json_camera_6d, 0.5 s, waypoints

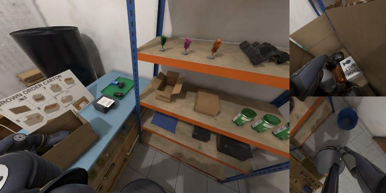R 376 539 287, -83 14 53, 47 70 54, 30, tips 56 104 74, 27 144 97, 4 153 102, -18 145 97, -40 122 85. L -426 289 562, 13 79 60, -59 55 -59, 52, tips 16 -11 125, 20 -78 125, 4 -78 126, -12 -78 121, -28 -77 110. Base. Head 17 43. Camera 1400, 0 -73 -68
{"right": {"position": [0.376, 0.539, 0.287], "rotation": [0.297, -0.699, 0.650, 0.466, 0.700, 0.541], "gripper": 0.030, "thumb": [0.056, 0.104, 0.074], "index": [0.027, 0.144, 0.097], "middle": [0.004, 0.153, 0.102], "ring": [-0.018, 0.145, 0.097], "little": [-0.040, 0.122, 0.085]}, "left": {"position": [-0.426, 0.289, 0.562], "rotation": [0.796, 0.273, -0.540, -0.590, 0.547, -0.593], "gripper": 0.052, "thumb": [0.016, -0.011, 0.125], "index": [0.020, -0.078, 0.125], "middle": [0.004, -0.078, 0.126], "ring": [-0.012, -0.078, 0.121], "little": [-0.028, -0.077, 0.110]}, "base": [0.000, 0.000, 0.000], "head": [0.300, 0.749]}

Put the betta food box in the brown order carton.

{"right": {"position": [0.376, 0.539, 0.287], "rotation": [0.297, -0.699, 0.650, 0.466, 0.701, 0.541], "gripper": 0.029, "thumb": [0.056, 0.104, 0.075], "index": [0.027, 0.144, 0.097], "middle": [0.004, 0.153, 0.102], "ring": [-0.018, 0.145, 0.097], "little": [-0.040, 0.122, 0.085]}, "left": {"position": [-0.425, 0.289, 0.562], "rotation": [0.796, 0.274, -0.540, -0.591, 0.547, -0.593], "gripper": 0.063, "thumb": [0.015, -0.007, 0.124], "index": [0.021, -0.083, 0.125], "middle": [0.004, -0.087, 0.125], "ring": [-0.012, -0.083, 0.121], "little": [-0.028, -0.085, 0.110]}, "base": [0.000, 0.000, 0.000], "head": [0.298, 0.749]}
